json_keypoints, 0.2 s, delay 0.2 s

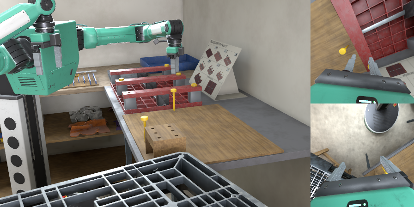R 326 -386 336, 0 0 -100, 0 100 0, 110. L 603 268 190, 0 0 -100, 7 100 0, 41. Base. Camera 1037 -1473 576, -29 91 -29, 96 29 -4
{"right": {"points": [326.7, -385.6, 456.2, 326.4, -450.7, 336.2, 326.5, -320.7, 336.2]}, "left": {"points": [603.7, 268.0, 310.0, 605.4, 298.6, 190.1, 601.0, 238.3, 189.9]}, "base": [0.0, 0.0, 0.000]}

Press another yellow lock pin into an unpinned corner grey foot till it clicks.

{"right": {"points": [327.4, -386.5, 456.7, 327.1, -451.4, 336.7, 327.1, -321.4, 336.7]}, "left": {"points": [618.9, 190.8, 286.7, 625.7, 220.3, 166.7, 610.1, 161.9, 166.7]}, "base": [0.0, 0.1, 0.000]}
